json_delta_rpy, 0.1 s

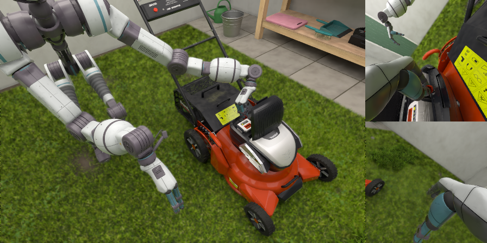R 855 99 551, 0 0 -100, 100 0 0, 119, tips 21 -14 152, 30 130 154, 6 130 155. L 625 746 394, 42 -3 -91, -18 98 -11, 0, tips 21 -49 153, 25 -69 154, 9 -56 79. Camera 1232 -1 1334, -61 32 -72, 54 83 -9

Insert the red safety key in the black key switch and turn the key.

{"left": {"position": {"x": 0.0, "y": 0.6, "z": 0.0}}}
